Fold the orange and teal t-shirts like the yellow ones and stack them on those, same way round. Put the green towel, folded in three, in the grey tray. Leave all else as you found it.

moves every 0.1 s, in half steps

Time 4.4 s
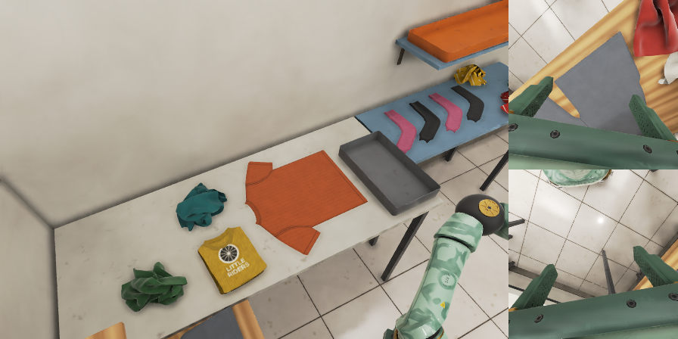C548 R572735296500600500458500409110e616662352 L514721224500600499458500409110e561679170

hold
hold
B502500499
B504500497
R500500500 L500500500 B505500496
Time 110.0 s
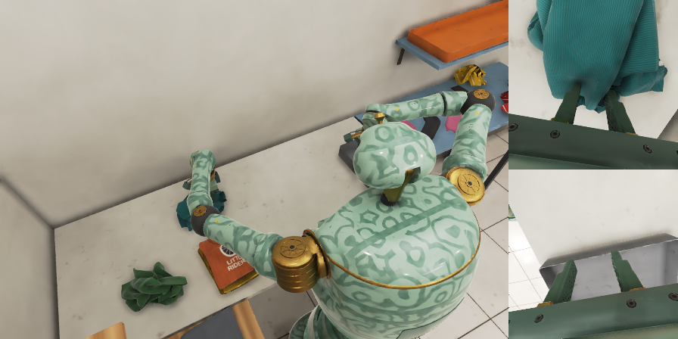C548 R589734459500600500458500591051e660666452 L440771450500600500458500591035e453703380

hold
hold
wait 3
L498498501502498499493
L499498502502498499490
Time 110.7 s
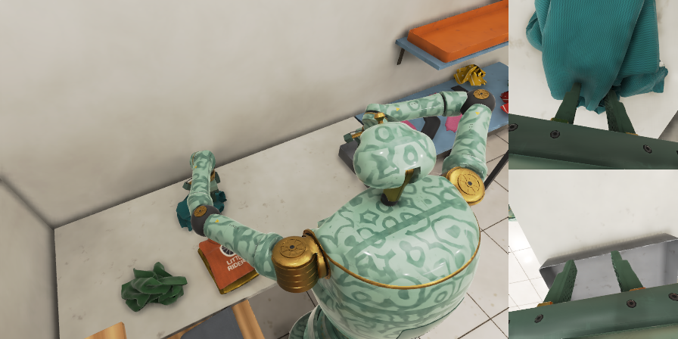C548 R589735459500600500458500591051e660666452 L440771450500600500458500591031e453703380

L497500505500500500490
L498500507500500500490
L500500506500500500496
L499498504500500500496
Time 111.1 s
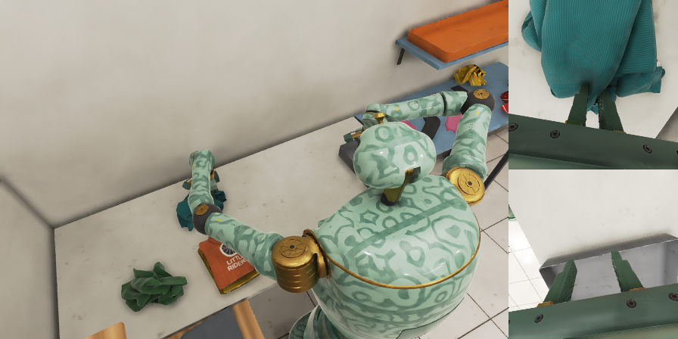C548 R589735459500600500458500591051e660666452 L439771452500600500457500590017e454704382

L499498502
L499500502500500500496
L499500502
hold
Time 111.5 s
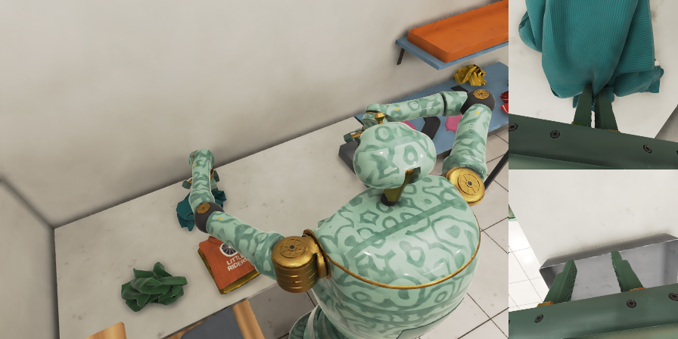C548 R589734459500600500458500591051e660666452 L439771452500600500457500590006e455703383

hold
hold
L500500500
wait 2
L500498500
hold
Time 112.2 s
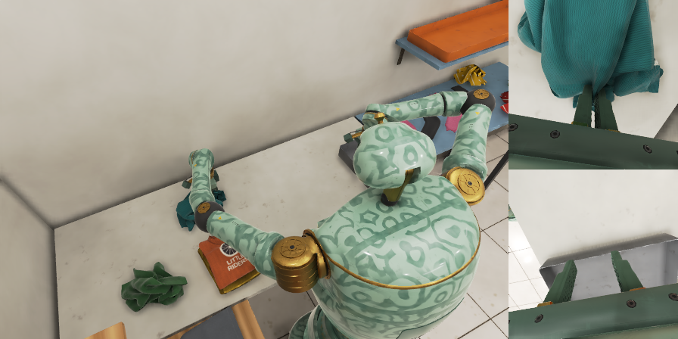C548 R589734459500600500458500591051e660666452 L439771453500600500457500590006e455703383

hold
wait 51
L500494500
L502488499
L501476498
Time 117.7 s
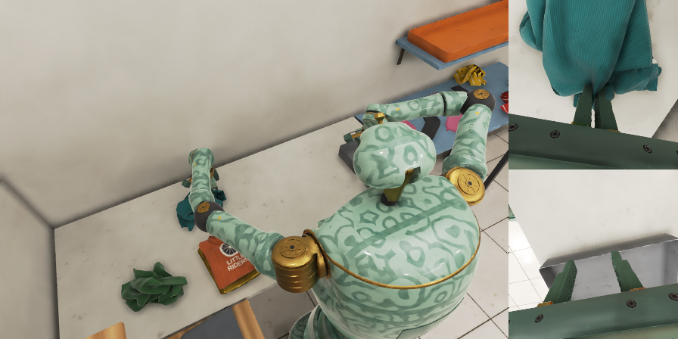C548 R589735459500600500458500591051e660666452 L439770453500600500458500591006e455703383

L501464498
L504452499
L506444498e485468490
L508440498
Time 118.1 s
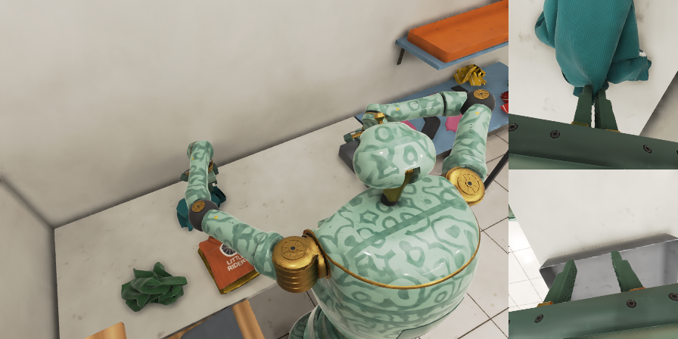C548 R589735459500600500458500591051e660666452 L440759452500600500457500591006e452698381

L507438496500500500500
L509436495
L511438495
L513438496
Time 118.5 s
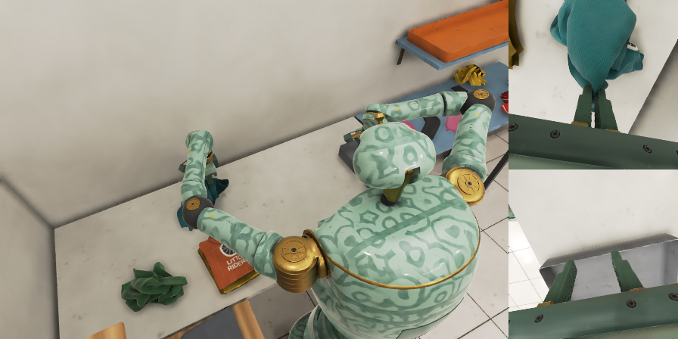C548 R589734459500600500458500591051e660666452 L442746452500600501457499590006e450692380

L517438495
L517440495
L519440492
L521442492
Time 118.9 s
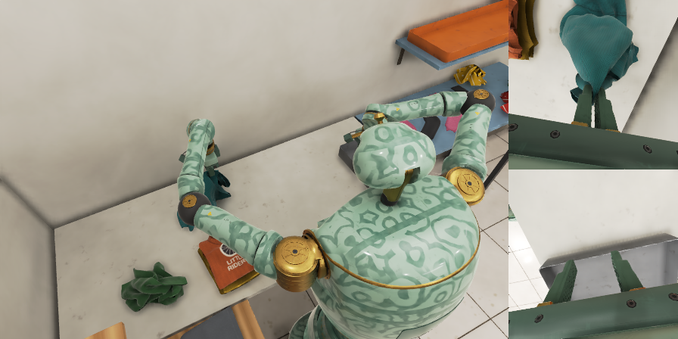C548 R589735459500600500458500591051e660666452 L445733451500600501457499590006e448686379

L521444492
L519450494
L515460495
L512474497
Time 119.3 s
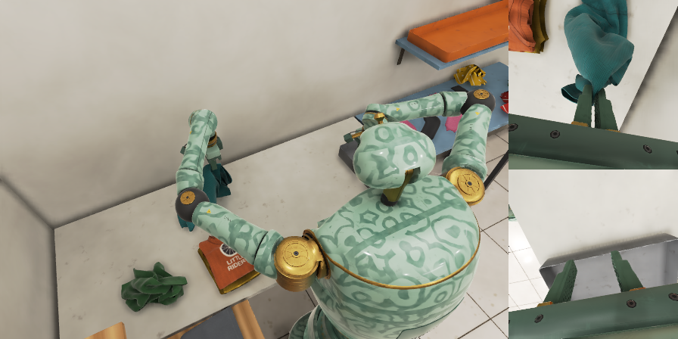C548 R589735459500600500458500591051e660666452 L449723450500600501457499590006e448680378

L507484496
hold
hold
hold
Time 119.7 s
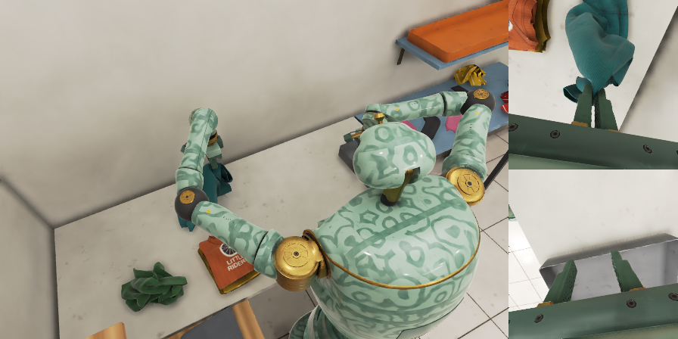C548 R589734459500600500458500591051e660666452 L450722449500600501457500590006e448679378

hold
L502498499
hold
hold
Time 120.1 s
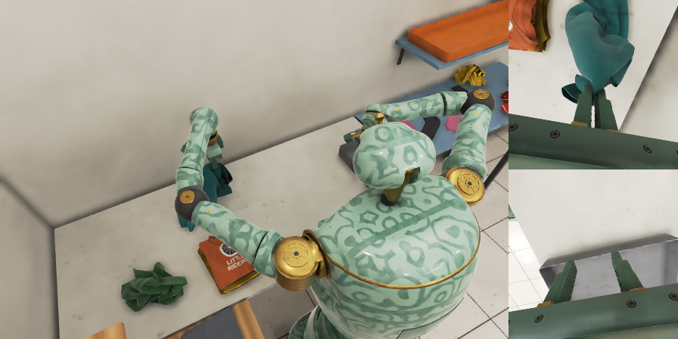C548 R589734459500600500458500591051e660666452 L450722449500600500457500590006e448679378

hold
hold
hold
hold
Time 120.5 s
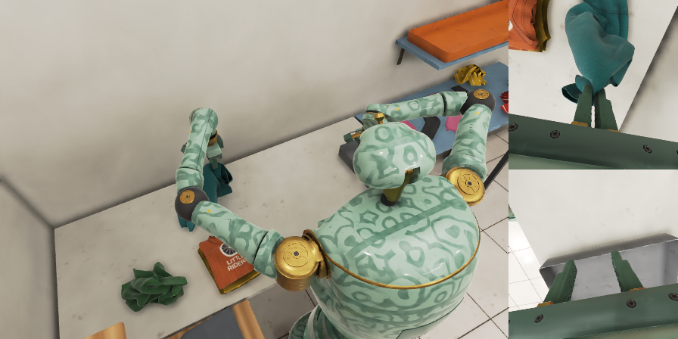C548 R589734459500600500458500591051e660666452 L450722449500600500457500590006e448679378

hold
hold
hold
hold
hold
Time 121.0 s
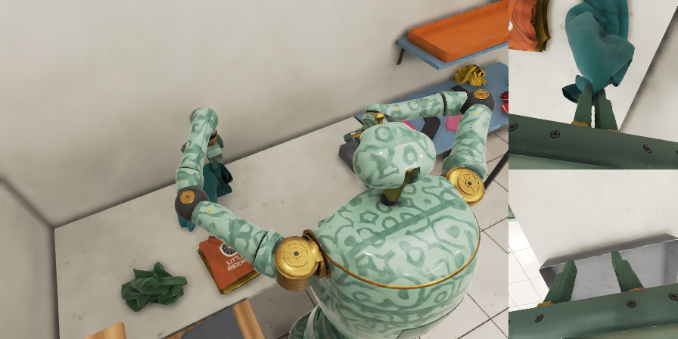C548 R589734459500600500458500591051e660666452 L450722449500600500457500590006e448679378

L506492498
L514482498
L524470497
L532462495
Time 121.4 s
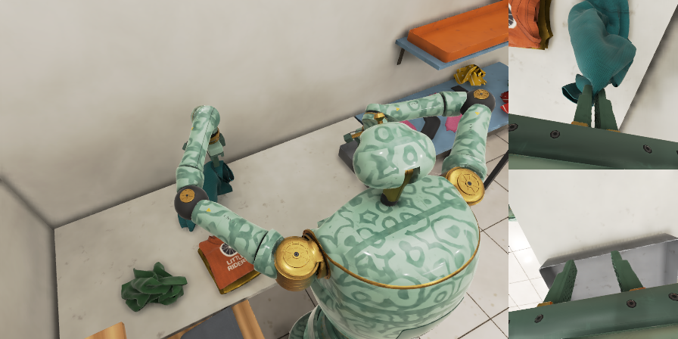C548 R589734459500600500458500591051e660666452 L452719449500600501457499590006e448677378

L536456496
L536456496
L536456496
L534458494
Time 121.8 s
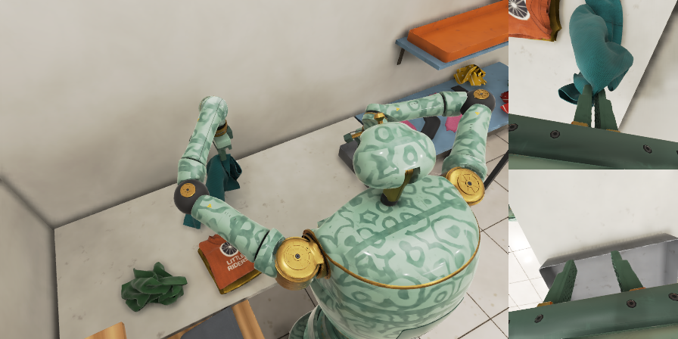C548 R589735459500600500458500591051e660666452 L460710449500600501458499591006e449671379

L526466496
L518476497
hold
hold
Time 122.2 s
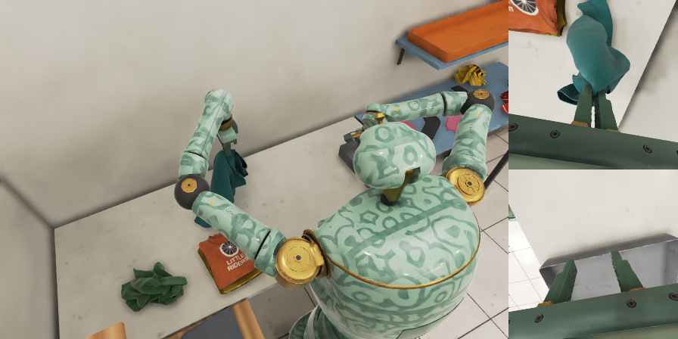C548 R589735459500600500458500591051e660666452 L464705448500600501457499591006e450667379

hold
L502498499
R501494498 L502492499
R501484498e501492498 L502484499e506478498
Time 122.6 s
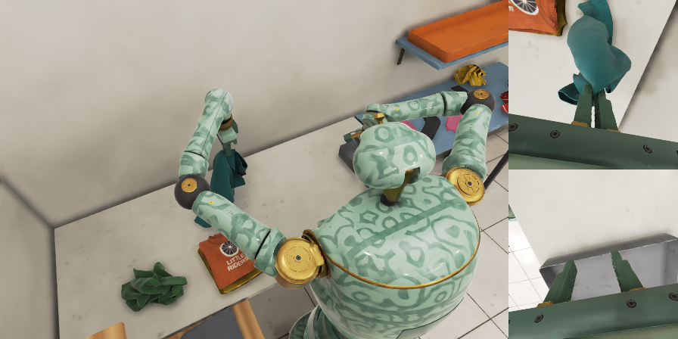C548 R589734459500600500458500591051e660666452 L464704448500600501457500590006e450667379

R499474498e503484495 L501474498e507468494
R501466498e500474494 L501462496e508462493
R501460498e502468493 L499458496e512458497
R500450500e502458491 L500448500e513448494
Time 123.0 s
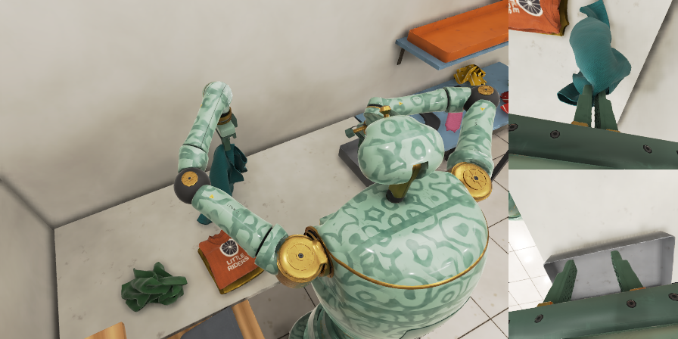C548 R589727458500600500458500591051e660661451 L464697448500600501457499590006e452658378

R502444499e502456491 L502444499e513446496
R501444498e502458491 L501444498e512448497
R500446500502500501500e502456491 L499446498501500502500e512450497
R500454500e500458494 L500454500e510456497
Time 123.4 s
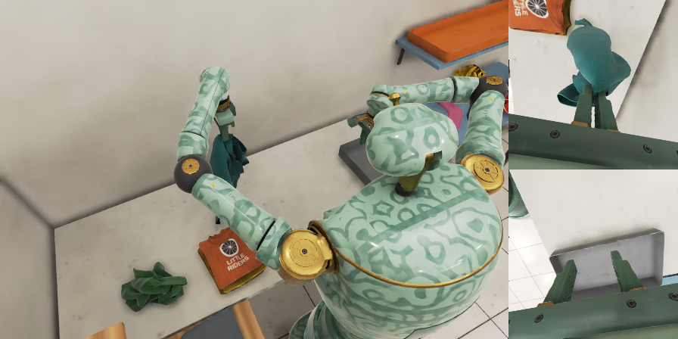C548 R589715458500600500458499591051e661652449 L464685448500600501457499590006e455647378

R500456500500500500500e498458494 L500456500e510456499
R501458498e498458494 L502456499e510456497
R499456498e498460494 L500454500e508456498
R500454500e498458494 L499454498e508456500
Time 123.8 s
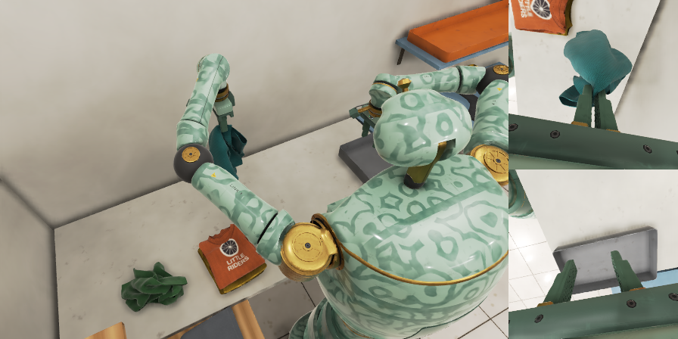C548 R589706458500600500458500591051e660642448 L464675448499600501457499591006e457637378

R500454500e500456494 L499454498e508456498
R501458498e499460496 L502458499e508460500
R499456498e499458496 L500456500e508458500
R500456500e499458496 L500456500e508456500
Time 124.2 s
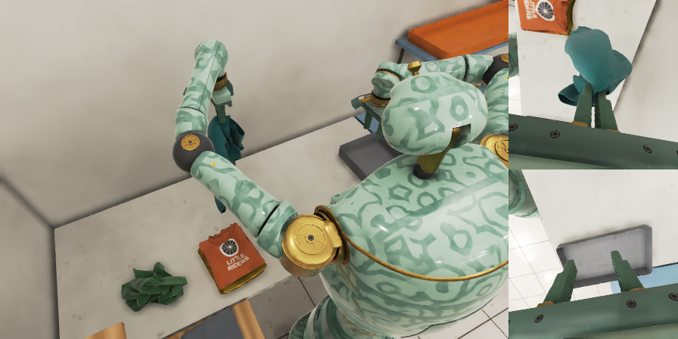C548 R589696458500600500458500591051e660633446 L464666448499600501458499591006e459628377

R500456500e499460496 L500456500e508458500
R502462499e499464496 L502462499e506464500
R502464499e499466498 L502464499e504464499
R500458500e499462498 L500458500e506460500
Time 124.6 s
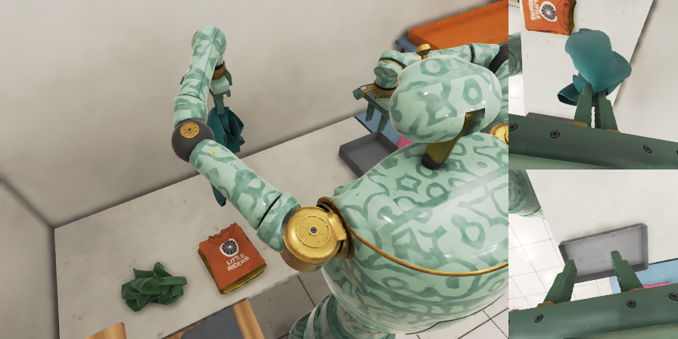C548 R589688459500600500458500591051e660625446 L464658448499600501458499591006e461620377

R500458500e499462498 L499456498e506460500
R501462498e499466498 L499462498e504464501
R501462498e499464498 L500462500e504462501
R500462500e499462498 L500462500e504462501
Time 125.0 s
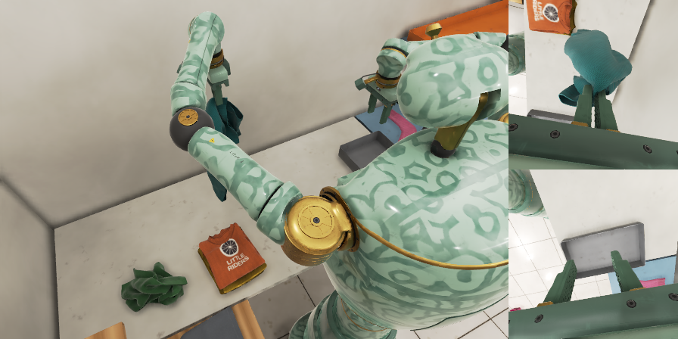C548 R589679459500600500458500591051e660617445 L464649448499600501458499591006e462611378

R500470500e498470499 L502470499e502468499
R499480498e498480501 L501480498e500480500
R500488500 L500488500e500490500
L498496501499500498500
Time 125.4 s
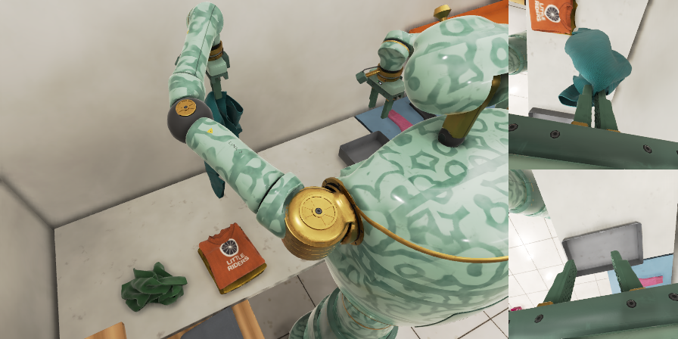C548 R589674459500600500458500591051e660612445 L464645448499600501458499591006e462607378

L500498500
hold
hold
hold
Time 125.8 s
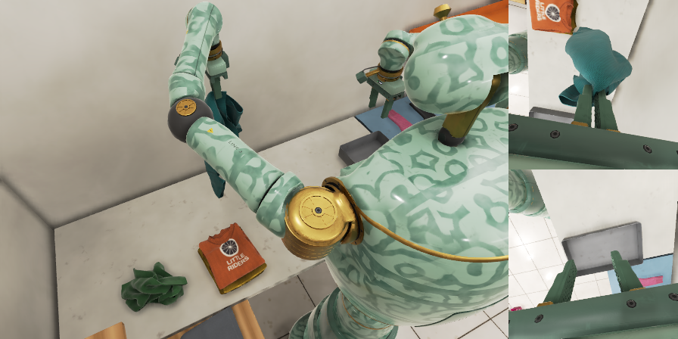C548 R589675459500600500458500591051e660612445 L464645448500600500458500591006e462607378

hold
hold
hold
hold
R499498498499500502500 L503496497
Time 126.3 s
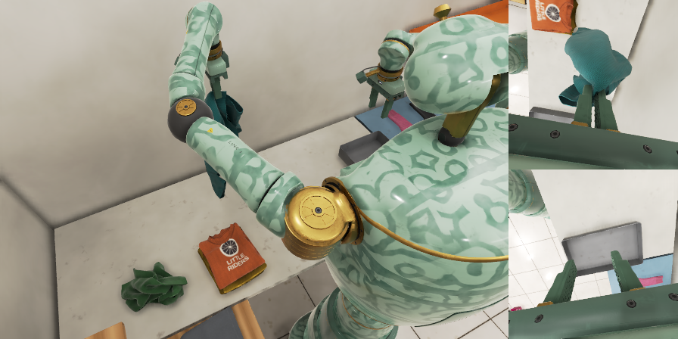C548 R589674459500600500458500591051e660612445 L464645448500600500458500591006e462607378

R500498500497500505500 L505494496
R500496500495502512500 L512488497
R498496501492502517500 L516484497
R498494501490502524500 L524480495
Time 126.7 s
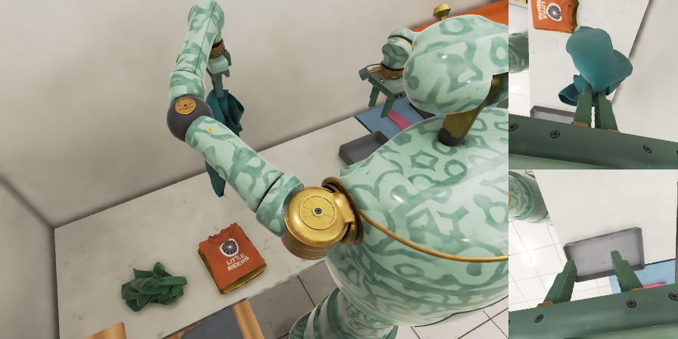C548 R588674459492600497459500591051e663614444 L466643448500600501457500590006e462605378

R497492503488504529500 L527478494
R497490503488504531500 L529476493
R496492501486504531500 L529476493
R494492502487504533500 L531478491498502501500
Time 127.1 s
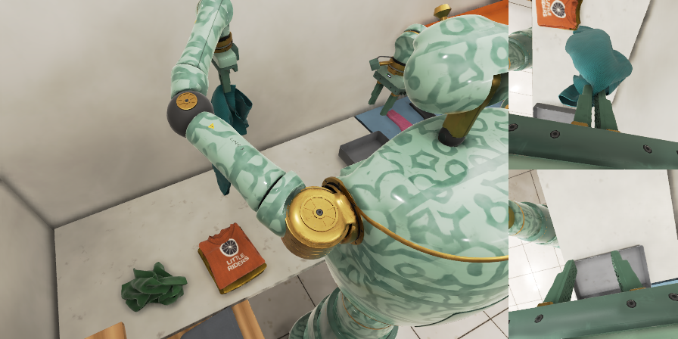C548 R587673460470595488461500592051e671619439 L472638447500600501458499591006e463602377

R494492502487504533500 L531480491
R496490499487504533500 L531480493
R496490499489504533500 L531482493
R496490499489504533500 L531484491
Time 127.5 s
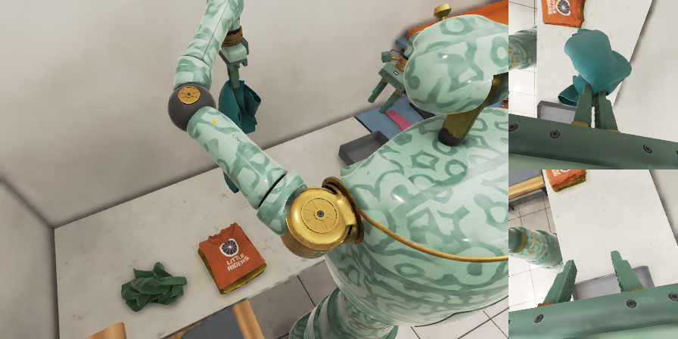C548 R586671460448583481464500593051e678623435 L479634445499600500458500591006e465599377

R495492497486504531500 L531486491
R495492497487504533500 L533488490
R493490498489504533500 L533490492
R495490497489504533500 L533492492
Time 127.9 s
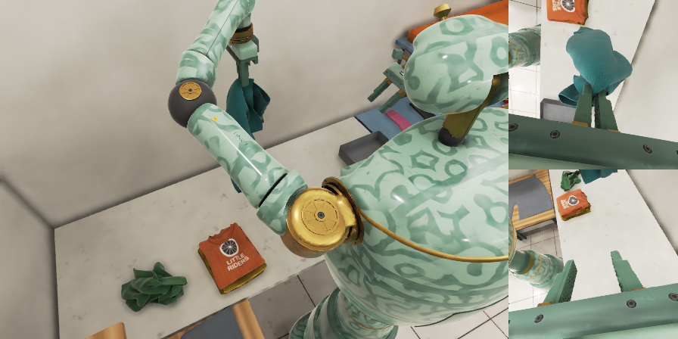C548 R585669460430567475467500594051e682627430 L486632444500600500458500591006e466596377

R494492495489504534500 L535492490
R494492495491504534500 L534492488
R493490496491504532500 L532492488
R493490496491504532500 L533494490
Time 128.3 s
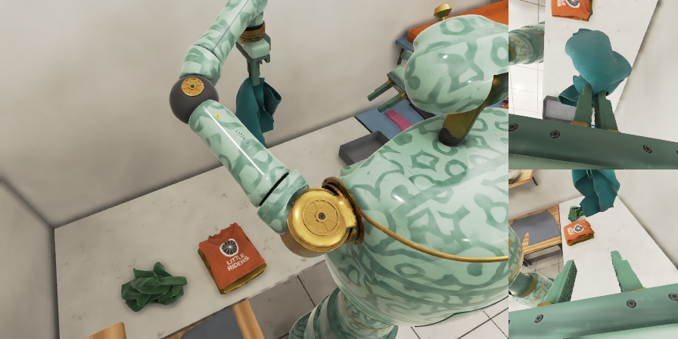C548 R583667459415545473470499595051e685630427 L493630442500600500458500591006e467594377

R492492494489504533500 L535494490
R493492496489504533500 L535494490
R493490496491504532500 L533496490
R493490496493504527500 L528498490
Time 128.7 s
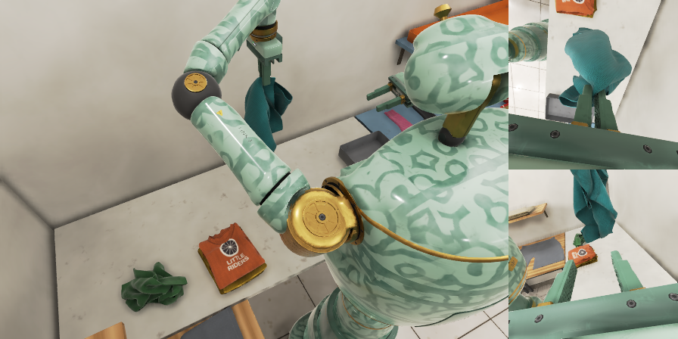C548 R582665458406521473473500596051e686634426 L500630440499600500458500591006e468592378

R493494496494504521500 L522498491
R495496497496502514500 L515498494
R497498497497502509500 L510498497
L506498498
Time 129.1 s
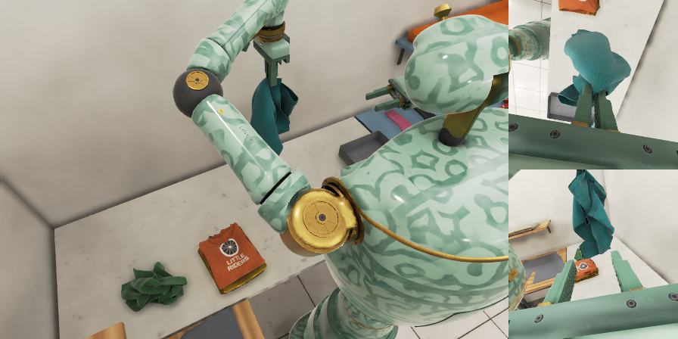C548 R581665458404509475475500597051e685637425 L504629439500600500458500591006e469591378

R499498498
hold
hold
hold
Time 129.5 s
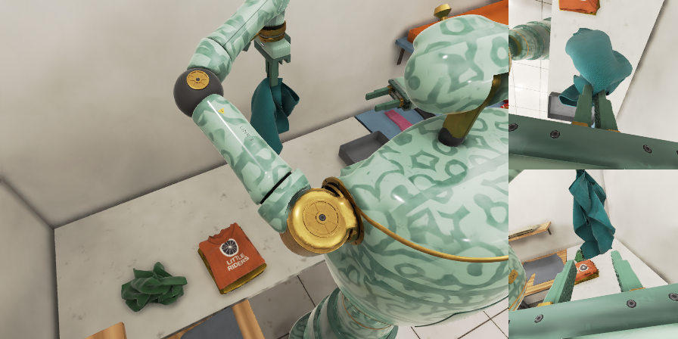C548 R581665458404509475475501597051e685637425 L504629439500600500458500591006e469591378

hold
hold
hold
hold
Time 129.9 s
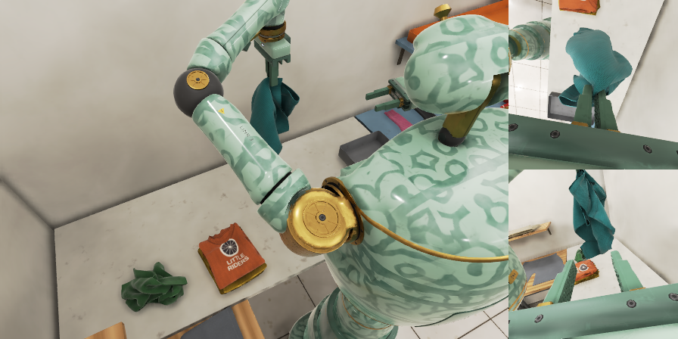C548 R581665458404509475475501597051e685637425 L504629439500600500458500591006e469591378

hold
hold
hold
hold
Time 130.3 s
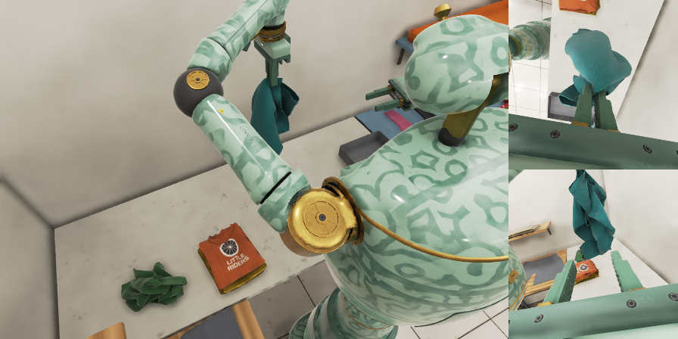C548 R581665458404509475475501597051e685637425 L504629439500600500458500591006e469591378

hold
hold
hold
hold
hold
